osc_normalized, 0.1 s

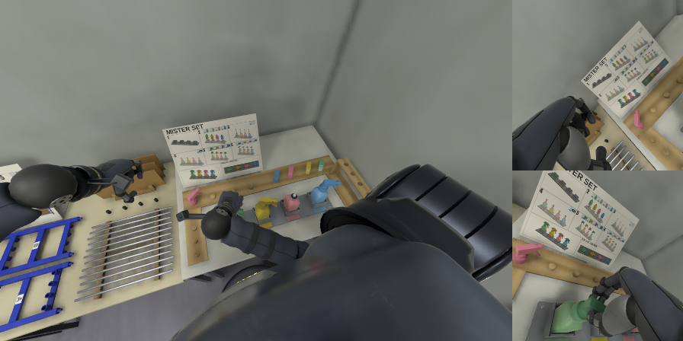R 375 -82 187, 3 -3 -100, 79 -61 4, 12, tips 15 33 124, 24 60 126, 6 61 125, -10 43 56, -22 42 51. L 499 120 361, 0 0 -100, -88 48 0, 24, tips 16 -20 106, 17 -74 107, 6 -44 74, -10 -40 66, -21 -39 59. Base. Head -31 56. Camera 110 -37 817, 48 -29 -83, -52 -85 0

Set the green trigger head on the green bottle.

[0.001, 0.000, 0.012, 0.000, 0.000, 0.000, 1.00, -0.007, -0.051, 0.013, 0.006, 0.031, 0.006, -0.001, 0.025, 0.006, 0.000, 0.000, 0.000, 0.000, 0.000, 0.000, 0.000, 0.000, 0.000, 0.000, 0.000, 0.000, 0.50, 0.000, 0.000, 0.000, 0.000, 0.000, 0.000, 0.000, 0.000, 0.000, 0.000, 0.000, 0.000, 0.000, 0.000, 0.000, 0.000, 0.000, 0.000, 0.000, 0.000]
